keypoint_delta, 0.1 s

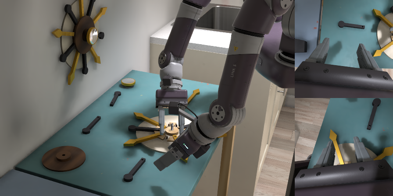R 81 657 1099, 1 75 -66, -100 0 -1, 48. L 59 623 911, -56 76 32, 49 -1 87, 70. Base. Camera 1550, 1 45 89, 100 -1 0

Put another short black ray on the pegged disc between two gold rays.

R482501473479496488471496510 L499501500 B500500500
